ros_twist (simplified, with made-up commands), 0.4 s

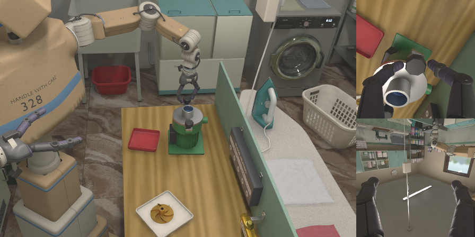R 363 -210 620, 23 97 -7, -97 24 4, 126, tips 0 -74 146, 0 74 147. L 349 584 203, 0 0 -100, 50 87 0, 41, tips 0 29 146, 0 -29 147. Base. Camera 926 -703 1226, -34 70 -63, 88 47 5

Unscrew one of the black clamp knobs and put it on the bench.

right_twist: {linear: {x: 0.000, y: 0.000, z: 0.000}, angular: {x: 0.00, y: 0.00, z: 0.00}}
right_gripper: {position: 0.126}
right_thumb: {thumb_x: 0.000, thumb_y: 0.000, thumb_z: 0.000}
right_index: {index_x: 0.000, index_y: 0.000, index_z: 0.000}
left_twist: {linear: {x: 0.000, y: -0.001, z: 0.000}, angular: {x: -0.01, y: 0.01, z: -2.10}}
left_gripper: {position: 0.041}
left_thumb: {thumb_x: 0.000, thumb_y: 0.000, thumb_z: 0.000}
left_index: {index_x: 0.000, index_y: 0.000, index_z: 0.000}
cmd_vel: {linear: {x: 0.000, y: 0.000}, angular: {z: 0.000}}
